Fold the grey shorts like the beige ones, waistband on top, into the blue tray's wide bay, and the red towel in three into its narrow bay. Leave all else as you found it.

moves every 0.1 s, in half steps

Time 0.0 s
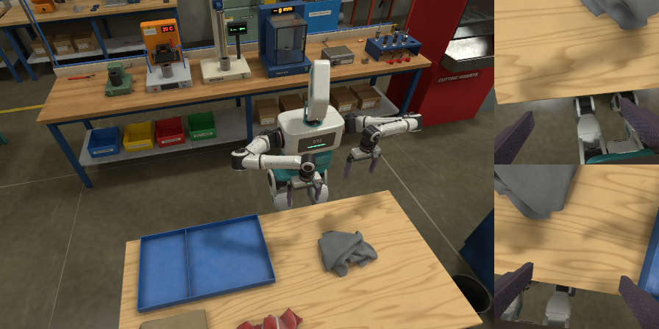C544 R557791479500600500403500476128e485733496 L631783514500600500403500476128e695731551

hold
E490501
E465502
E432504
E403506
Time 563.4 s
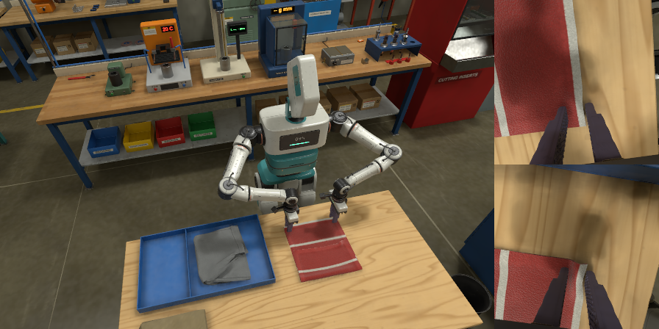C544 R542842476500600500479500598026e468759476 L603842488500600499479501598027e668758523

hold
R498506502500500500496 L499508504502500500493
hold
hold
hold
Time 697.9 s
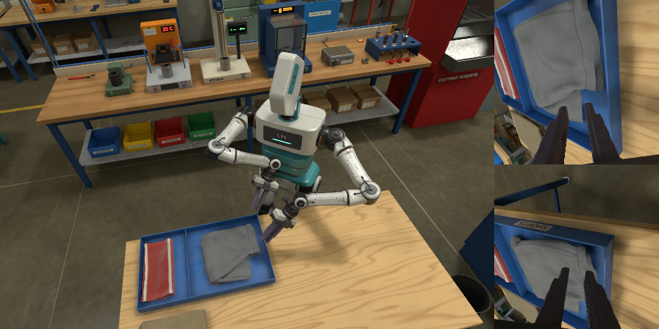C544 R497815488460577450590544495024e453739523 L508815442438572469571568515025e625759464

R505472509e506468499 L508474498
R503482505e504484500 L504482498
Re500494500
hold
hold
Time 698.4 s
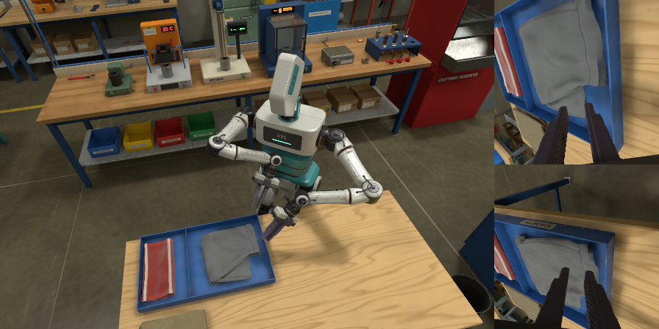C544 R498811489459577450589544495024e454735522 L509811441438572469571568515025e626757464

R472486489499496494500 L504490495
R446472478496494488504 L507478492501500497503
R435466475497492486500 L507472492500500496500
R437466474497492486506 L509474491500500496505
R439466473497492486500 L511476490500500496500
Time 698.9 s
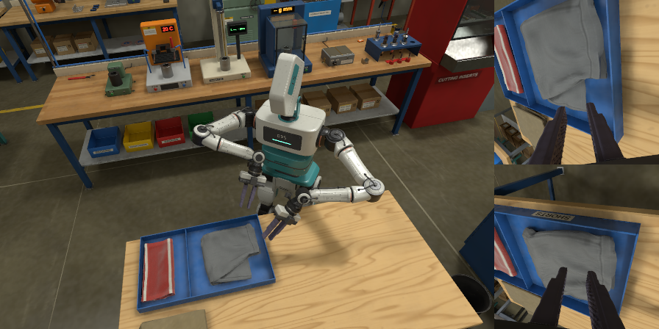C544 R485805484470579447594535500029e436730538 L511806439440574469573567516030e627754464

R439466473498492487500 L511476490
R437466474498492487500e444486589 L509474491503500496500e504476498
R437468474497492486503e451490590 L511474490503500496503
R437468474497492486500 L511474490500500496500
R437466474498492487500 L509476491500500496500
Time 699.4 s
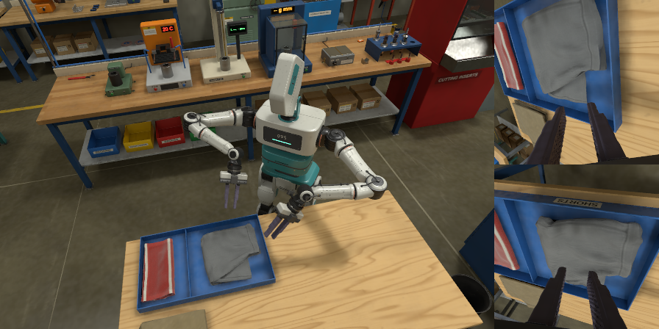C544 R466795476486581443597521507033e421727562 L514798437442576470576564516033e628748463

R437466474496492488500 L509476491
R436466472495492487504 L509476491501500497504
R437468474497490486500 L511474490500500496500
R437468474498490487500 L509474491500500496500
R437466474498492487500 L509474491501500497500
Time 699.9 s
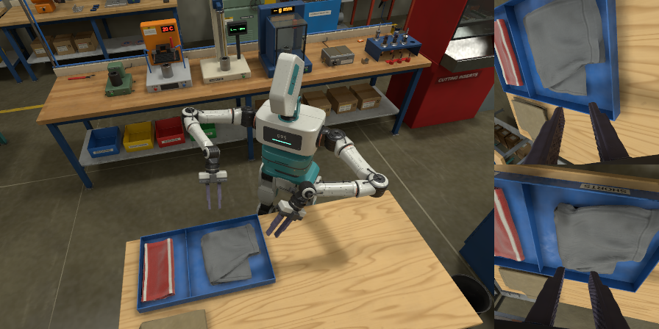C544 R449785468502581441598509515037e417729576 L517791434445578470578561516037e628745463

R439468473498492487504 L509474491501500497503
R439468473496492488500 L511476490502500495500
R443470475496492488500 L509478491
R463480485 L504486495
R488494495499498498500 L502494499
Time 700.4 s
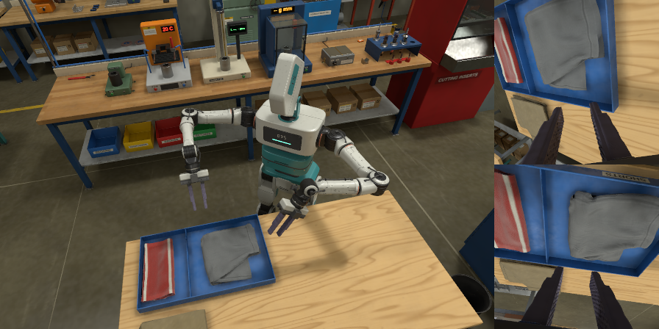C544 R436778463513579440598500521041e416731577 L519786432447580471579559517040e628742463

R500500500
hold
hold
hold
hold
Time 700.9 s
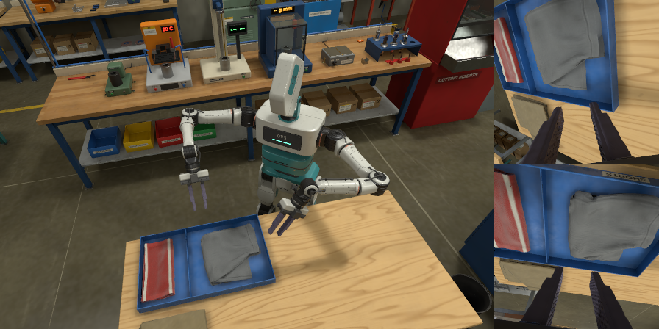C544 R436778463513578439598500521041e416731578 L519786432447580471579559517040e628742463

hold
hold
hold
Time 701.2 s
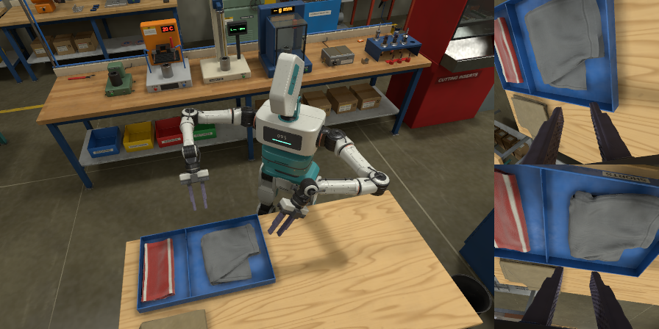C544 R436778463513578439598500521041e416731578 L519786432447580471579559517040e628742463

hold
hold
hold
hold
hold
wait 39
done
